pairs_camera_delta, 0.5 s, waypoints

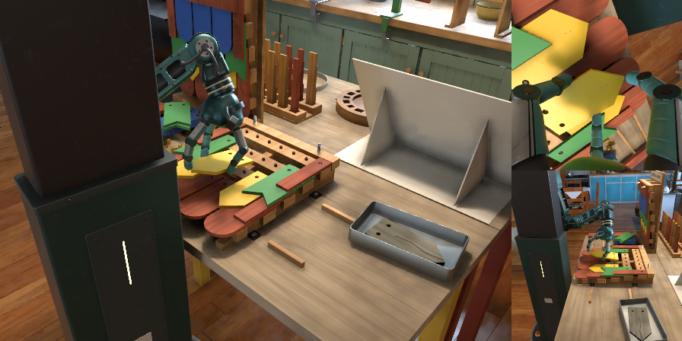R -104 -21 1046, -26 91 32, -94 -31 12, 89, tips 0 -51 152, 50 29 153, -43 25 154. Base. Camera 633, 1 -85 -53

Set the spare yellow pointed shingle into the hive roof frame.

position x=+8 y=+5 z=-4 rotation rx=-0.5 ry=+0.2 rz=-0.5 grip=-15 thumb thumb_x=+0 thumb_y=+18 thumb_z=-3 index index_x=+0 index_y=+0 index_z=+0 middle middle_x=+19 middle_y=-11 middle_z=-4 | base forward=+0 left=+0 turn_left=+0.0
